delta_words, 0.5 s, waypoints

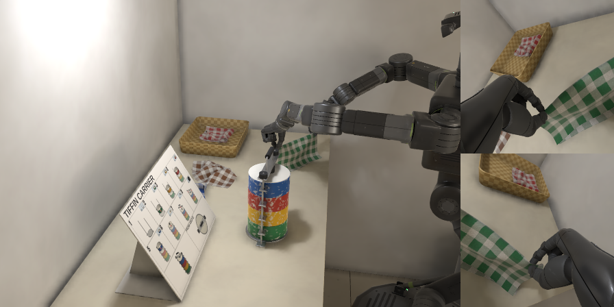R 355 842 1910, -6 100 -2, -69 -3 72, 0, tips 17 40 123, 20 53 124, 7 45 63, -10 43 56, -22 42 51. L 178 841 1764, 3 100 6, 59 3 -81, 0, tips 19 -39 123, 20 -53 124, 7 -45 63, -10 -43 56, -22 -42 51. Base. Camera 954, 0 44 90, 100 0 0

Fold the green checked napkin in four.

R left 19 down 22 away 22 tipaway 0t500517493i499484493m500499501r500500500l500500500 L left 18 down 22 away 22 tipnear 1t498484494i500516493m500500500r500500500l500500500 B500500500
